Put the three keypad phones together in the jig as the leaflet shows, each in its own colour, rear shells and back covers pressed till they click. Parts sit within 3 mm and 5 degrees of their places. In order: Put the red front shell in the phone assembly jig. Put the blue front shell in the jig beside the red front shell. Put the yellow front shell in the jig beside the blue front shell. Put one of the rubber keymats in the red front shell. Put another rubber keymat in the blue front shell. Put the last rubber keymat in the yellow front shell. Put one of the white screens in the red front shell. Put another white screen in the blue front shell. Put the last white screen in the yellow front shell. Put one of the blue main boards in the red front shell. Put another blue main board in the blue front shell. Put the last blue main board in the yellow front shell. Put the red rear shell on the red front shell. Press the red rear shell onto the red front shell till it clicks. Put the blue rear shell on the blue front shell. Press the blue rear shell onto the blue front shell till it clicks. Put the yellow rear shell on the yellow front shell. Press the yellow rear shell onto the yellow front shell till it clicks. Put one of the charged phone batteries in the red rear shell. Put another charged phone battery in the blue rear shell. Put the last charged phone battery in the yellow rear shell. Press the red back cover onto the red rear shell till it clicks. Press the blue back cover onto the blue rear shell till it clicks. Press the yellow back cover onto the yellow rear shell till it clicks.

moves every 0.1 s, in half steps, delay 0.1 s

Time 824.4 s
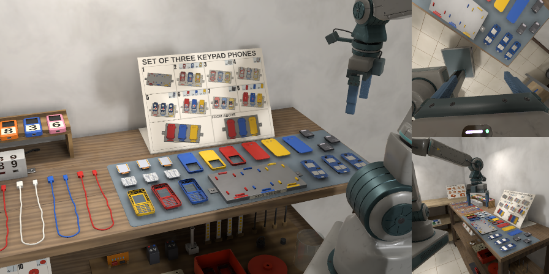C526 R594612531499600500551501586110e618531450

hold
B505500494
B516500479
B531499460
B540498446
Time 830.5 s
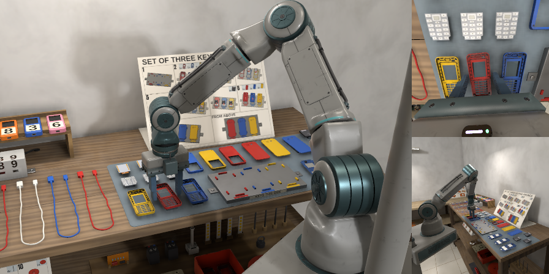C526 R476673519500600500590500543054e547562523

R500500500
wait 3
R500484500
R502468500
R517456505500502500500
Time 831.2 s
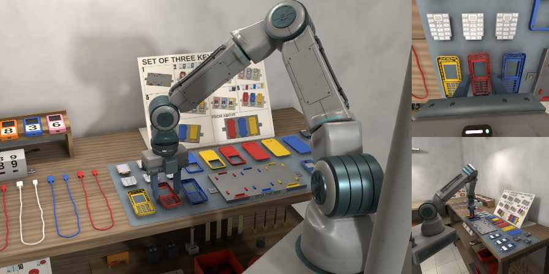C526 R476671519500600500590500544047e547561523

R536458513500504500500
R561464522
R580474527500504500500
R592486532498504500500
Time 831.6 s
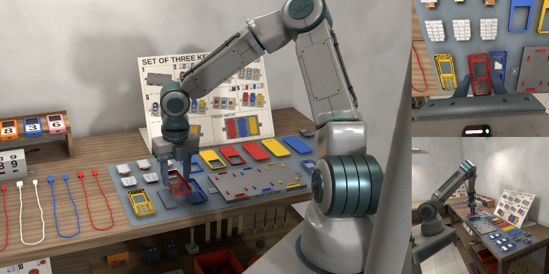C526 R485663522500600500591500542047e555556520

R592492532498504500500
R591498534500504500500
R592502532500504500500
R586508528500504498500
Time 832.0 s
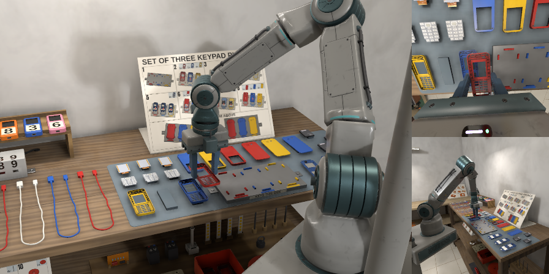C526 R503662529500600500592500539047e571551517

R576510527500504498500
R561514522
R546514517500502500500
R525512509500502500500
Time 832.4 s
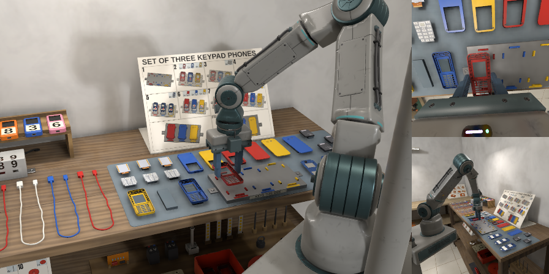C526 R517664534500600500593500538047e582550515

R509510504
hold
hold
hold
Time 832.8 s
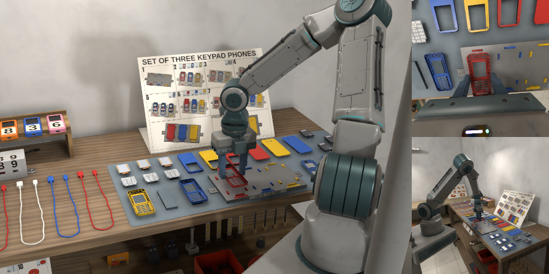C526 R519666534500600500593500537047e584551515

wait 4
R498518498
R496534497500502500500
R496536497
R498522500
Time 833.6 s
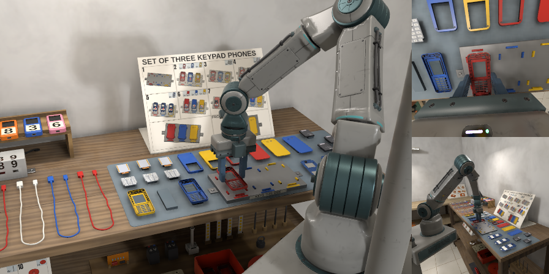C526 R519669534500600500593500536047e583552517

R500510500
R500504500500500500508
hold
hold
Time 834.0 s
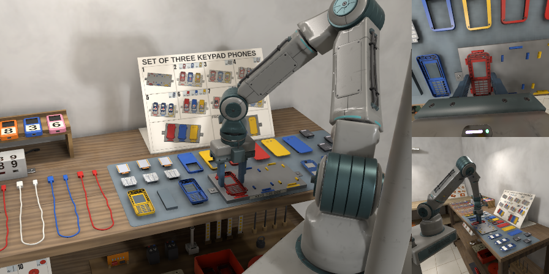C526 R519672534500600500593500536055e582553518

hold
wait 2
R500484500
R496468499
R479460494
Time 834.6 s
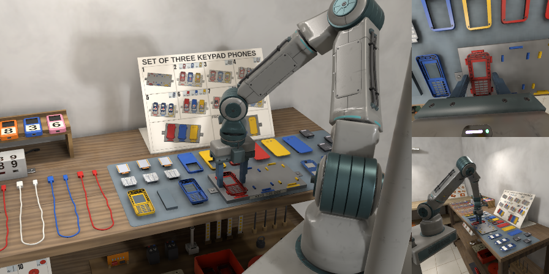C526 R519672534500600500593500536055e582553518

R460466486500498500500
R435478480
R419486475500498500500
R413496473500498500500
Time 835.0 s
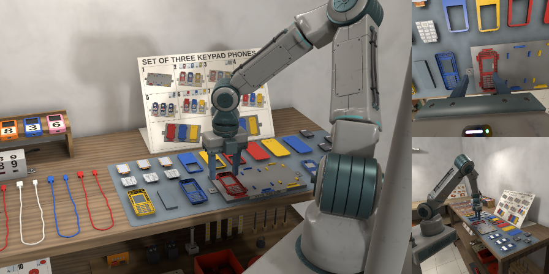C526 R514665532500600500593500537055e578551516

R421504475500498500500
R439510480500498502500
R456510486500498502500
R477510494
